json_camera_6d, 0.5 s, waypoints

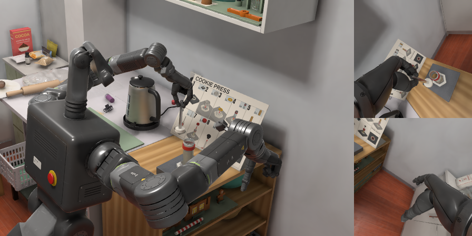R 233 178 1354, -5 88 47, 76 -28 59, 96, tips 15 -12 123, 23 106 124, 6 106 125, -10 40 66, -21 39 60. L 17 -55 1810, -5 88 47, -98 4 -18, 3, tips 15 -36 124, 24 -54 125, 7 -54 125, -10 -43 56, -22 -42 51. Base. Camera 1114, 4 -88 -47
{"right": {"position": [0.233, 0.178, 1.354], "rotation": [-0.650, -0.385, 0.655, 0.758, -0.275, 0.591], "gripper": 0.096, "thumb": [0.015, -0.012, 0.123], "index": [0.023, 0.106, 0.124], "middle": [0.006, 0.106, 0.125], "ring": [-0.010, 0.040, 0.066], "little": [-0.021, 0.039, 0.060]}, "left": {"position": [0.017, -0.055, 1.810], "rotation": [0.183, 0.468, -0.865, -0.982, 0.042, -0.184], "gripper": 0.003, "thumb": [0.015, -0.036, 0.124], "index": [0.024, -0.054, 0.125], "middle": [0.007, -0.054, 0.125], "ring": [-0.010, -0.043, 0.056], "little": [-0.022, -0.042, 0.051]}, "base": [0.000, 0.000, 0.000]}

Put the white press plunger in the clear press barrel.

{"right": {"position": [0.232, 0.178, 1.354], "rotation": [-0.650, -0.384, 0.655, 0.758, -0.276, 0.590], "gripper": 0.096, "thumb": [0.015, -0.012, 0.123], "index": [0.023, 0.106, 0.124], "middle": [0.005, 0.106, 0.125], "ring": [-0.010, 0.040, 0.066], "little": [-0.021, 0.039, 0.060]}, "left": {"position": [0.054, -0.028, 1.789], "rotation": [0.183, 0.467, -0.865, -0.982, 0.048, -0.182], "gripper": 0.000, "thumb": [0.015, -0.045, 0.122], "index": [0.023, -0.049, 0.123], "middle": [0.006, -0.049, 0.123], "ring": [-0.010, -0.044, 0.056], "little": [-0.021, -0.041, 0.052]}, "base": [0.000, 0.000, 0.000]}
